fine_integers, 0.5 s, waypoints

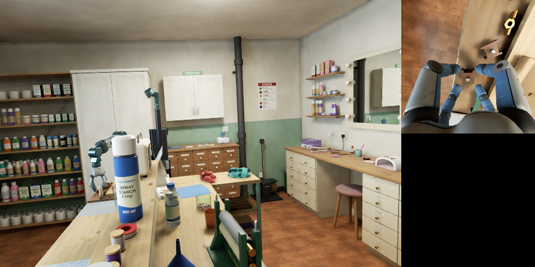R 631 323 45, 0 0 -100, -36 93 0, 53, tips 0 -36 158, 36 0 157, 0 35 157, -36 0 158. Base. Camera 1279 2006 564, -72 -69 -10, -69 72 -6
63081,32314,4549,-5778,30831,-2,5258,0,-3615,15767,3586,0,15742,0,3543,15736,-3566,0,15764,0,0,0

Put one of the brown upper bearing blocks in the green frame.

63062,32319,3483,-5781,30827,0,5306,0,-3638,15789,3625,0,15753,0,3583,15746,-3605,0,15775,-1,-1,-2
